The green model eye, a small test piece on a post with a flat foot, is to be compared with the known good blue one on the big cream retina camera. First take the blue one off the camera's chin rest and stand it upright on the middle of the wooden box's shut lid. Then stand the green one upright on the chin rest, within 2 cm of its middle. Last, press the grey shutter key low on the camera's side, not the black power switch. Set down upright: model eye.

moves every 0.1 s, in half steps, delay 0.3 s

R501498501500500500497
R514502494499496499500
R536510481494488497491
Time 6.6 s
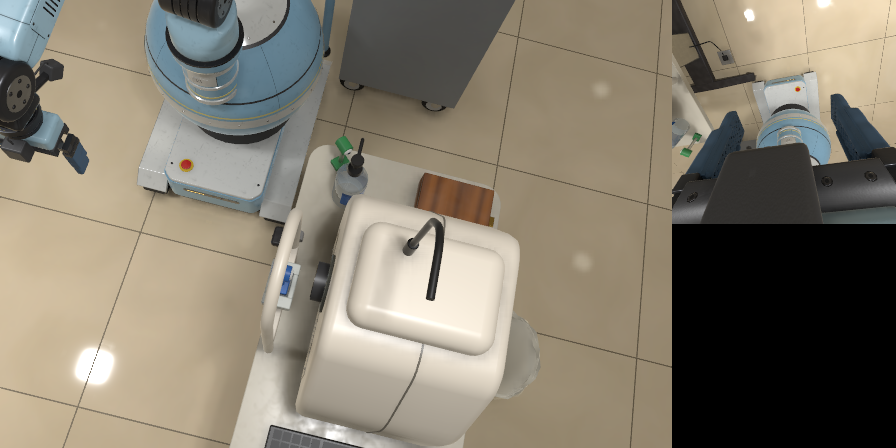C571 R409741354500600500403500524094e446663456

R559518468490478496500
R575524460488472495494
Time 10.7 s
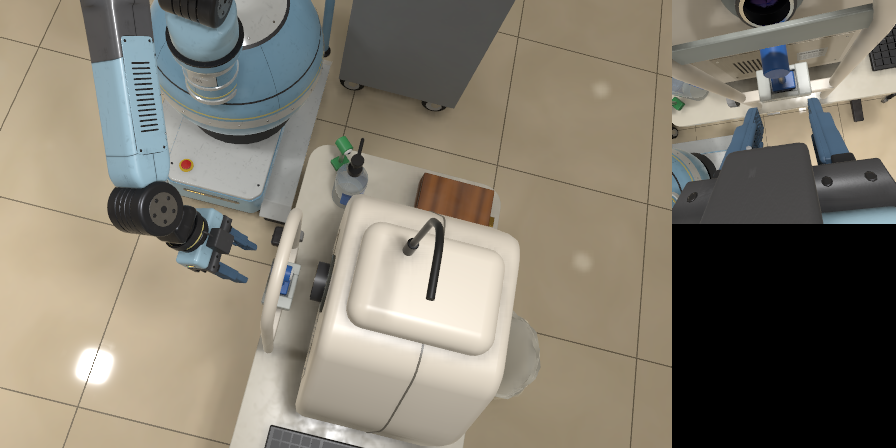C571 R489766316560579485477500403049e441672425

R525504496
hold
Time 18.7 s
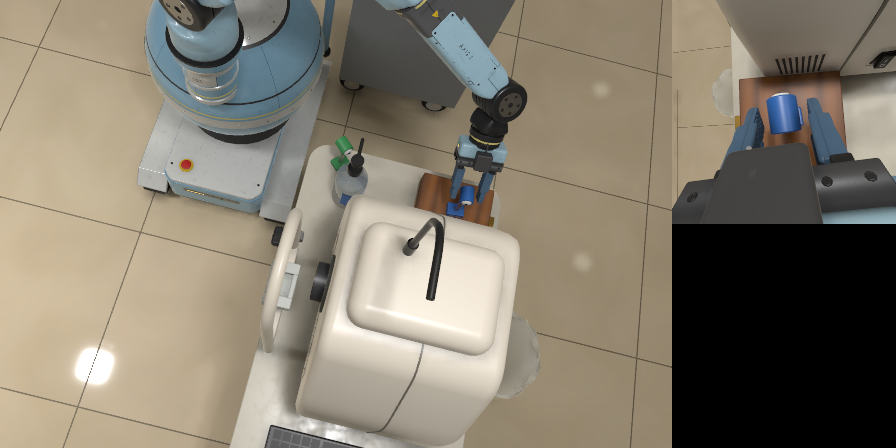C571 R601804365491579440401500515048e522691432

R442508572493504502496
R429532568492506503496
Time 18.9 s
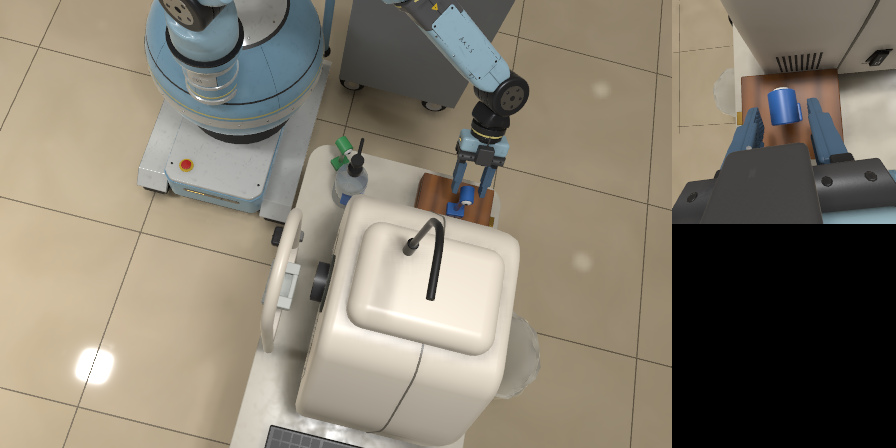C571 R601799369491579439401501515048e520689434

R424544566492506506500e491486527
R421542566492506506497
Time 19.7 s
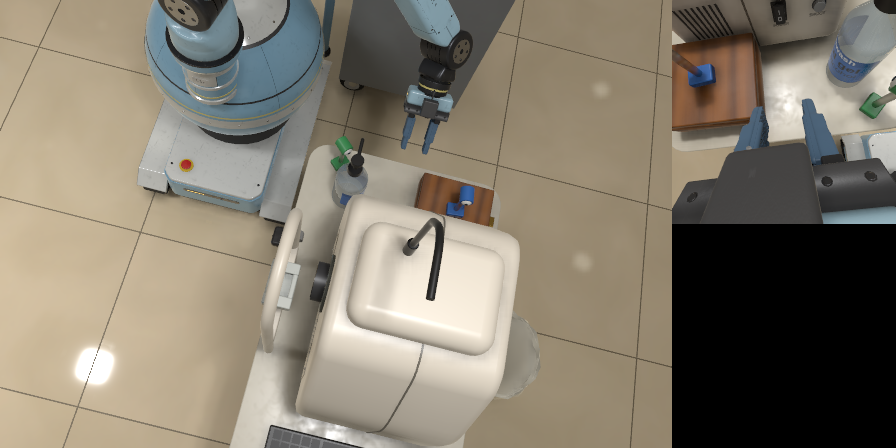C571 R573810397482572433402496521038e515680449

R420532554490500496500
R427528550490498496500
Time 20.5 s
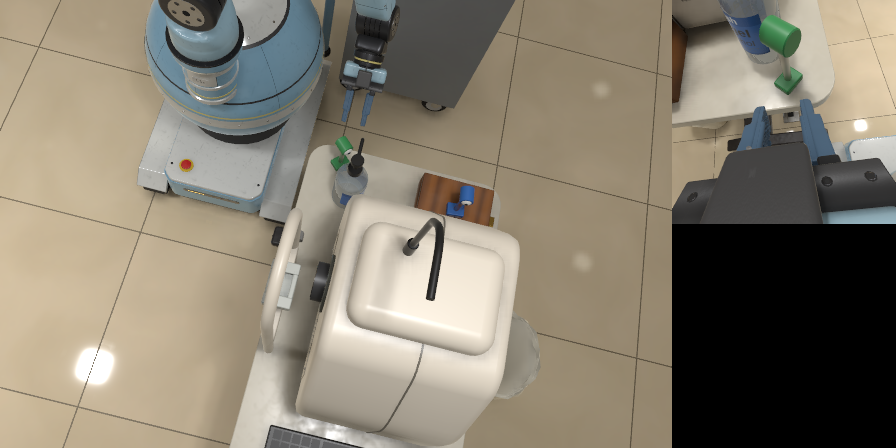C571 R542823418483563424402500521034e518680459

hold
R496502483
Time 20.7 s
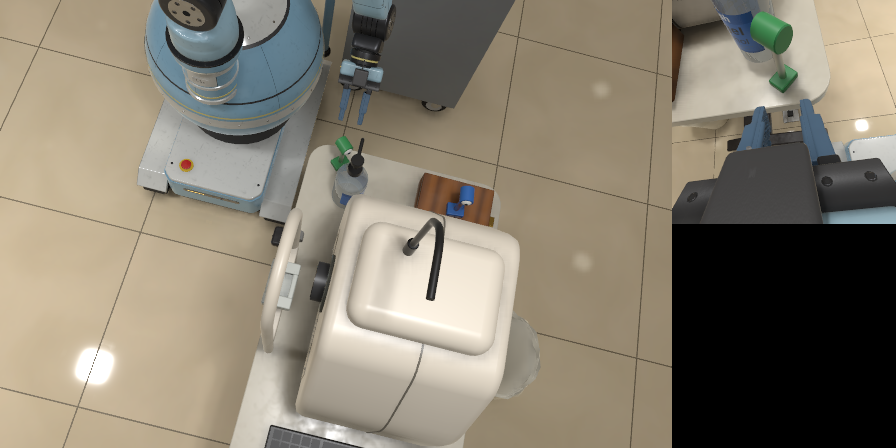C571 R541824419483563424402500522034e518680459

R493508466
R489514450
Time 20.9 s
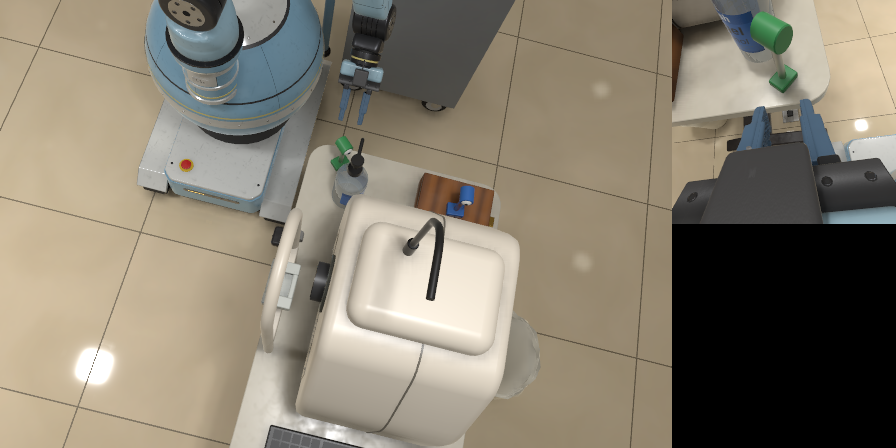C571 R541824419483563424402500522034e518680459

R486516441
R486516438
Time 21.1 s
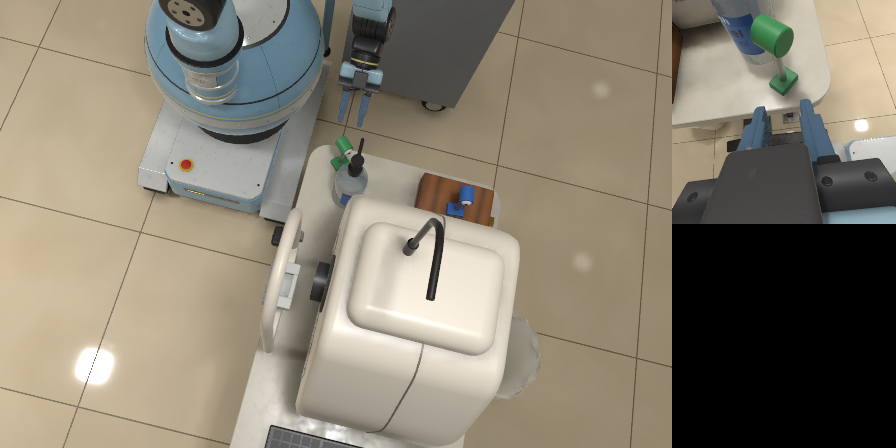C571 R541824418483563424402500522034e518680459

R488514448
R491510459
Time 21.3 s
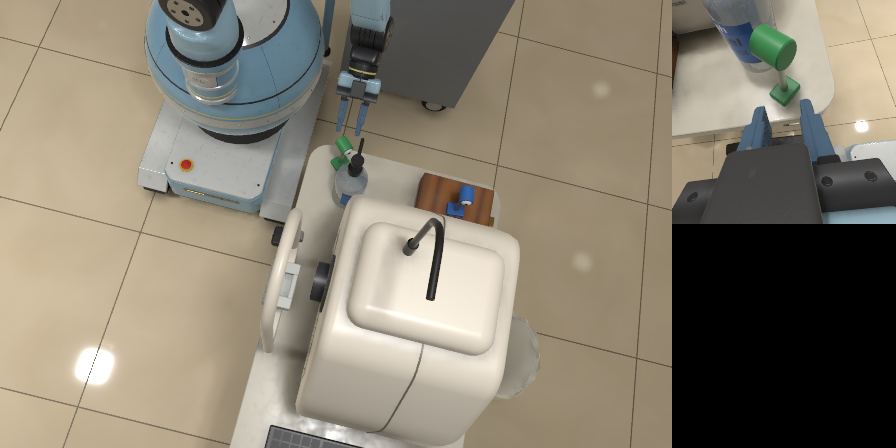C571 R539826411483563424402500522034e519681456

R494506471
R498502485
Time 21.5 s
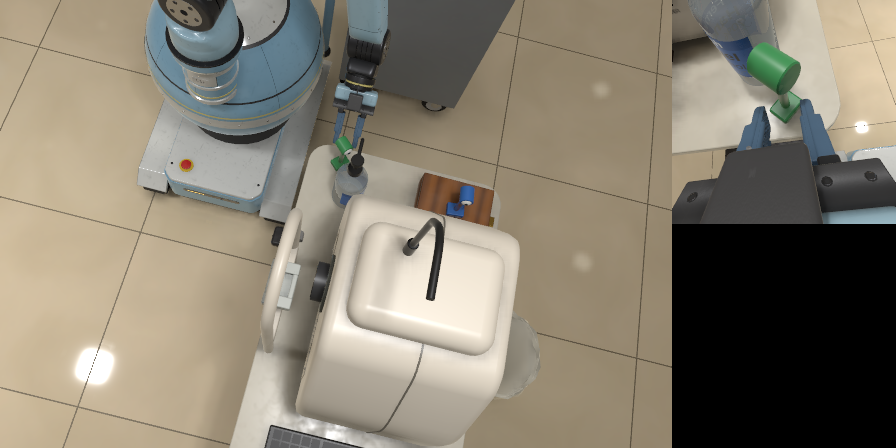C571 R538828404483563425402500522034e520683452

hold
hold
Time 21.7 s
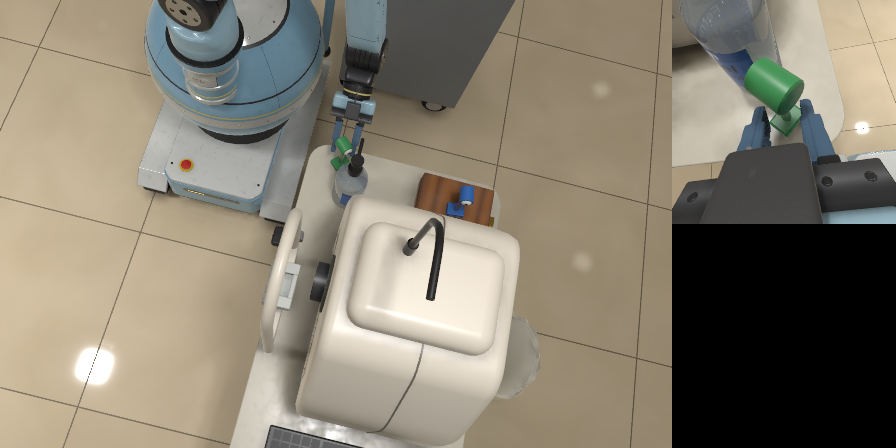C571 R537829400483563424402500522034e521684449

R500498500500498500466
hold
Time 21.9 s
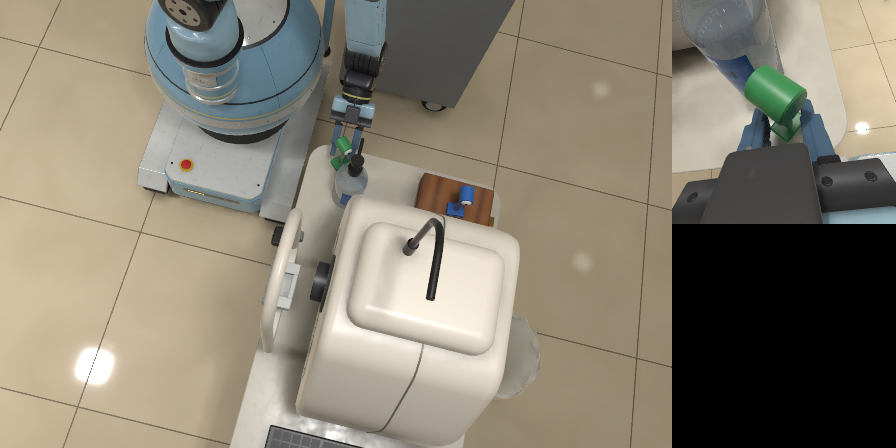C571 R537830399483563424402500522034e521684448

hold
hold
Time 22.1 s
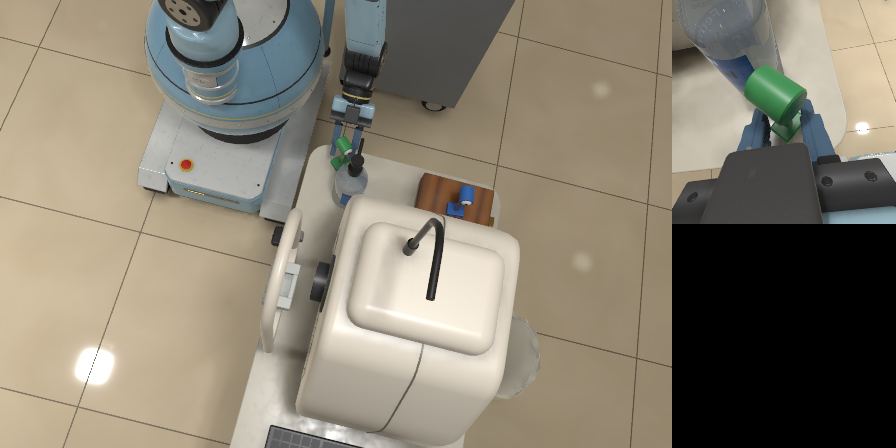C571 R537830399483563424402500522034e521684448

hold
hold
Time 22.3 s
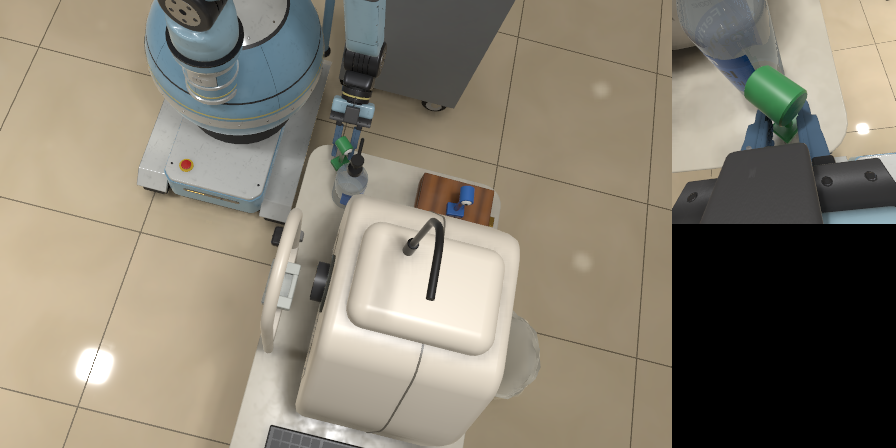C571 R537830399484563424402500521024e521684448

hold
hold
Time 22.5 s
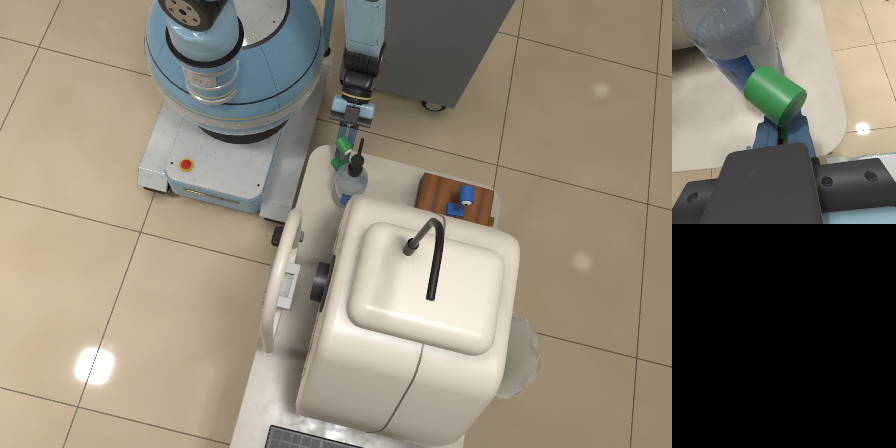C571 R537830399484563424402500521011e521684448

R497472500500502500500
R493452502503504503500
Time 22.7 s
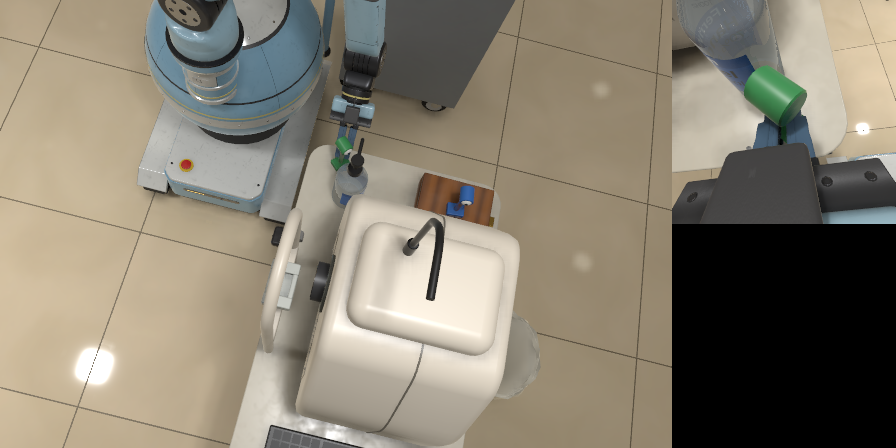C571 R537830399484563424402500521011e521684448

R476454502512508511500
R462472500521512519500
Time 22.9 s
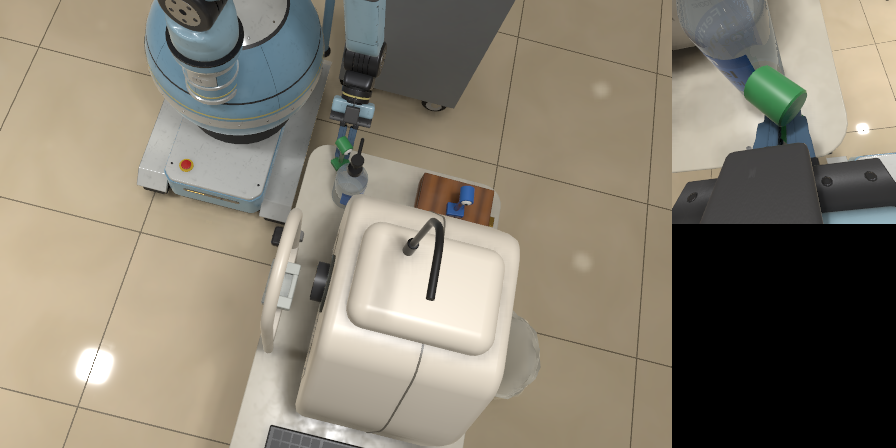C571 R537829399483563424402500521011e521684448

R453482501525514520500
R450486498526514521500
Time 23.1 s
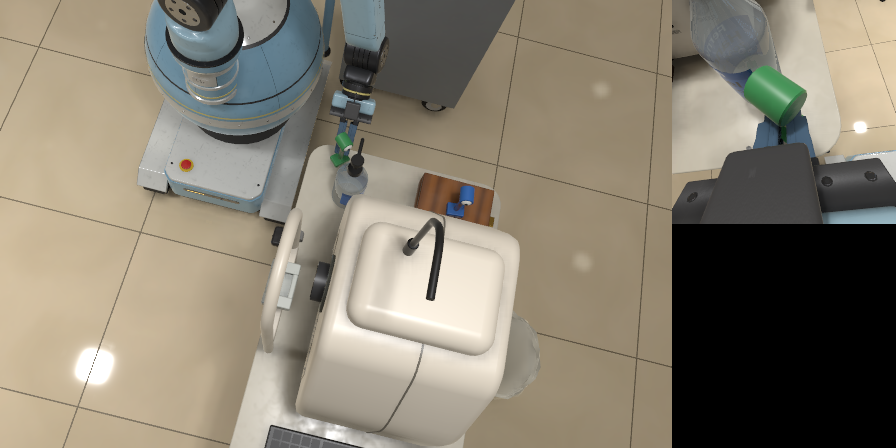C571 R536824399481565426403498523011e516681450

R438482481526512519500
R430474461526506513500
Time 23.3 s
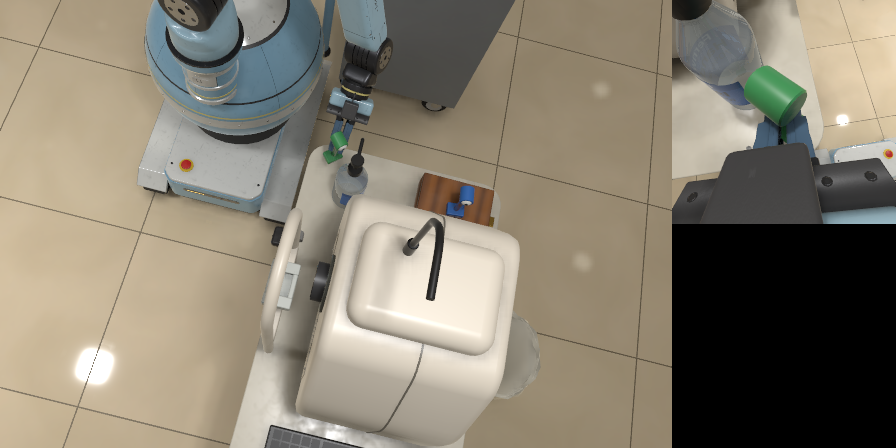C571 R531822399473569433404489527011e510677450

R427470441521500503500
R429470427514494497500
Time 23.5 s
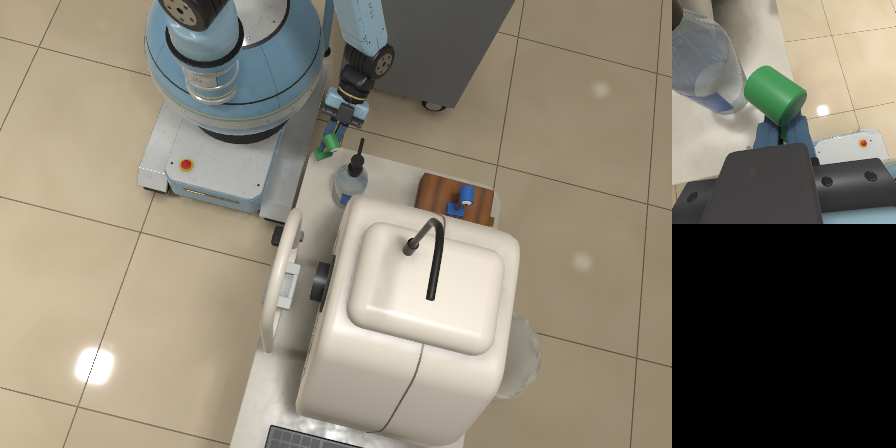C571 R525820399465573441407479530011e506676448

R434470418508490491500
R438470416507486487500
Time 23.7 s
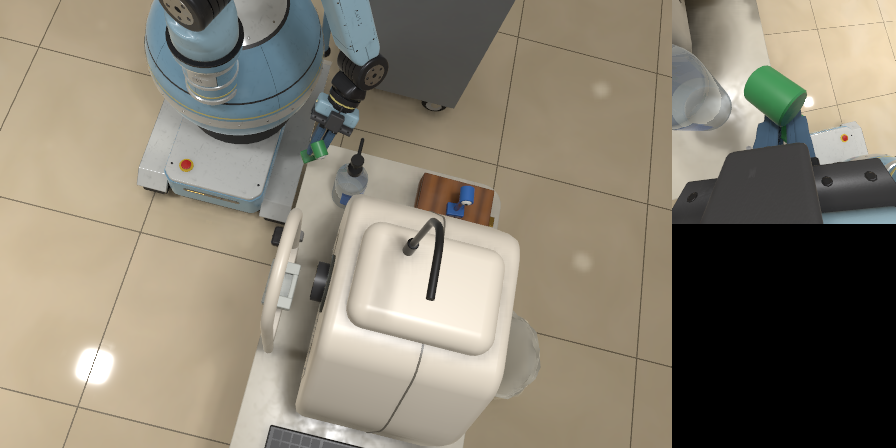C571 R518818394461577449408473529011e499673446

R441470413505484483500
R442470412503484481500
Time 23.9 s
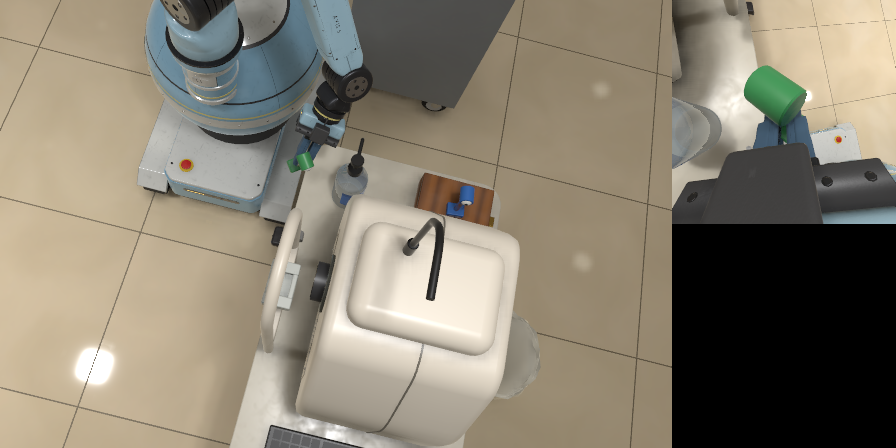C571 R510815385464580452407474525011e491670446

R445468412501482482500
R449466410496482480500
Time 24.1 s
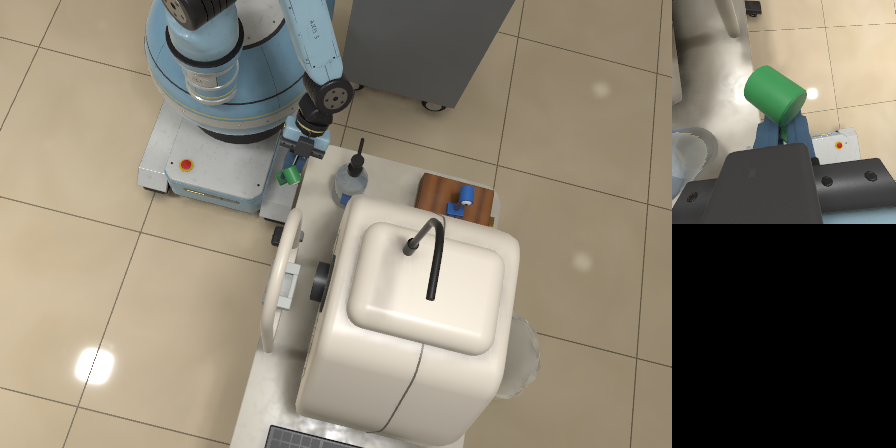C571 R504812376471583452404478519011e483668446

R454460409495480479500
R458458413493478480500
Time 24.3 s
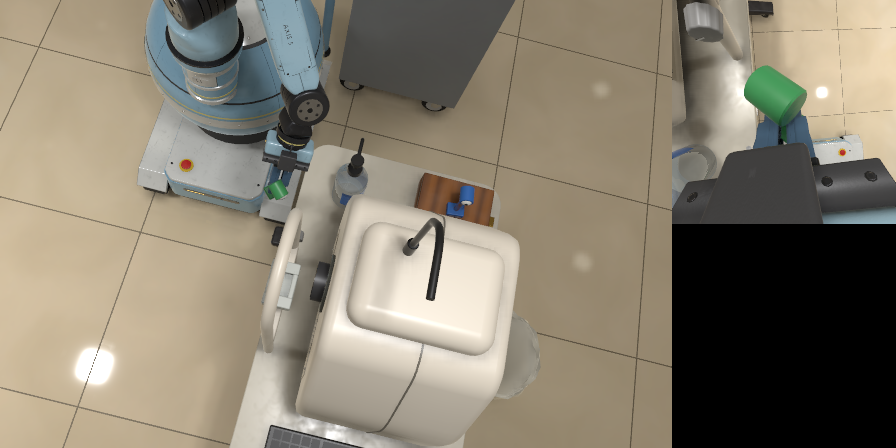C571 R498809366480585452402485513011e477667446

R469460431491480483500
R481466450491484486500
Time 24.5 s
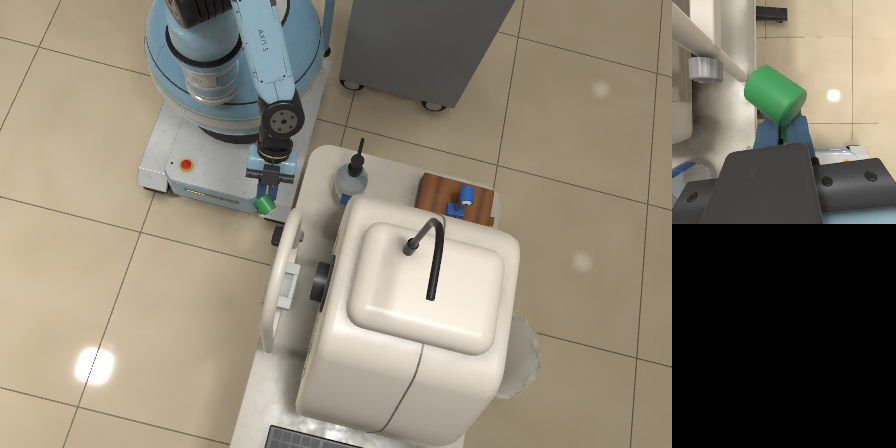C571 R492806357490586449401492507011e472666446

R488468459492486490500
R488470462492486490500e470500491
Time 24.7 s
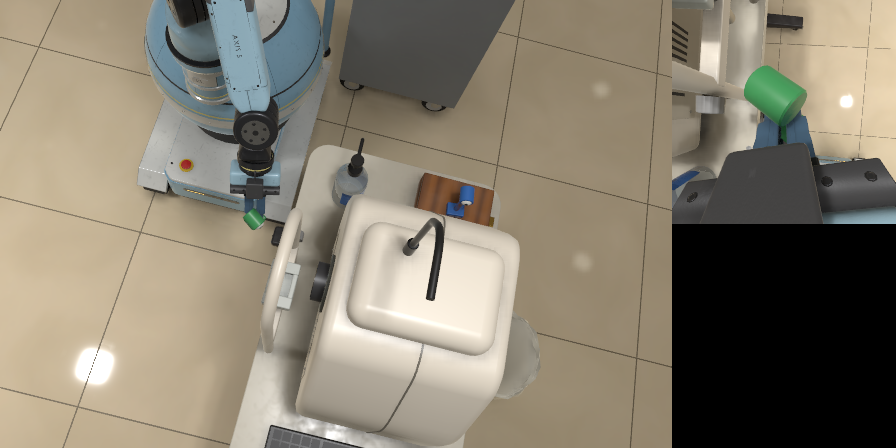C571 R489803350498585448400498500011e467665446

R488462454490484488500e466500490
R488450443484478485500e473500491
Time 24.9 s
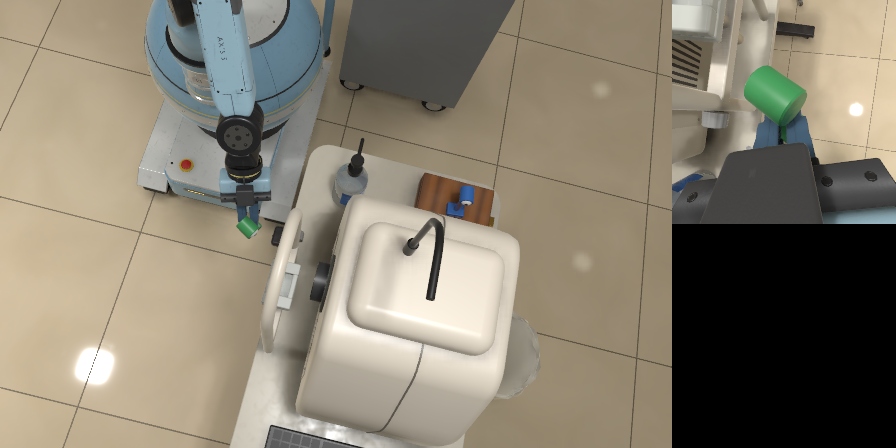C571 R486799343507583445400504493011e465665445

R492446441479474484500
R495442444477474484500
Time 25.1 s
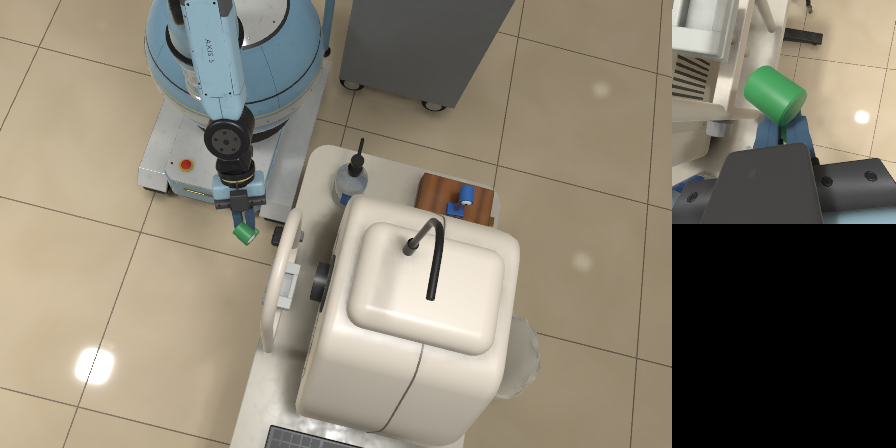C571 R485796339513581443401507487011e462665445

R501440452477474484500
R504440457475474486500
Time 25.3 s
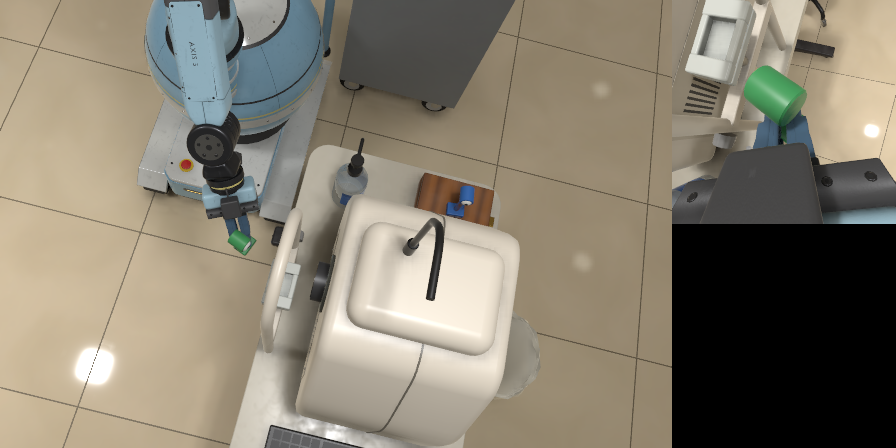C571 R484791332523576439403511478011e459665444

R508444464474476487500
R510450468475478488500
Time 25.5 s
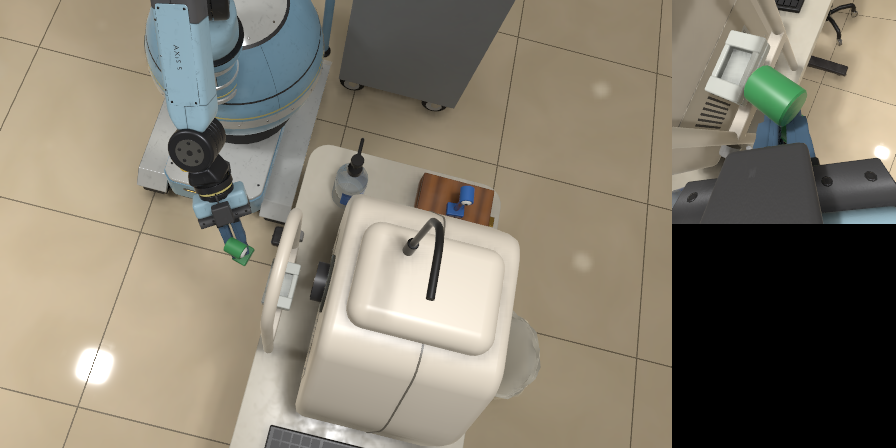C571 R483785326533569436406514468011e458665443

R509458478480482490500
R508468485485488492500
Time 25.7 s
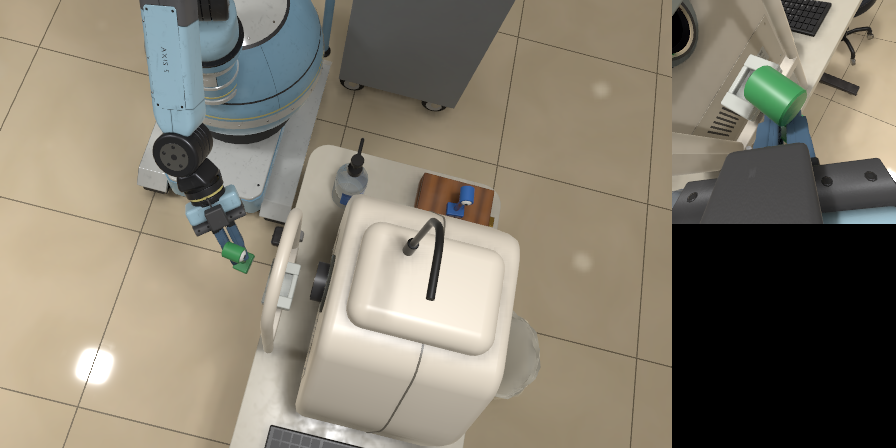C571 R484779322542562434411516458011e456666442

R504480493491494495500
hold
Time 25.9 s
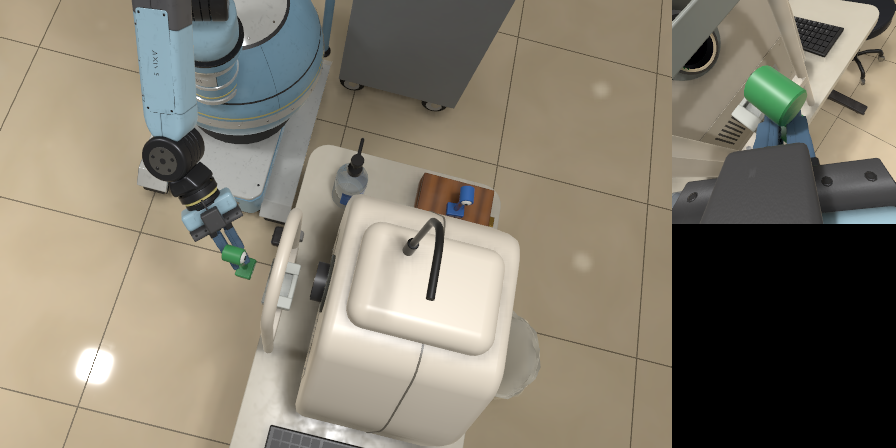C571 R485775319550554432415515450011e456666440

R501496501
hold
